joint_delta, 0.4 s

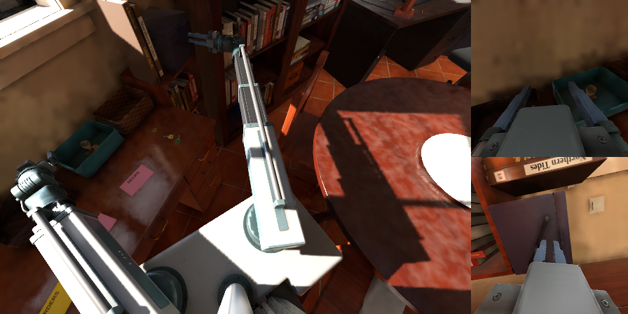R joints 25 166 191 -90 64 16, 920 -346 265, 78 63 -1, 18 -21 96, 13. L joints 21 2 11 1 -25 -1, 640 390 167, 85 31 -42, 35 -94 0, 80. Torso joints 579. Camera 19 -36 713, 43 -27 -86, -53 -85 0

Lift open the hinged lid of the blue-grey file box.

R478510510510474495500
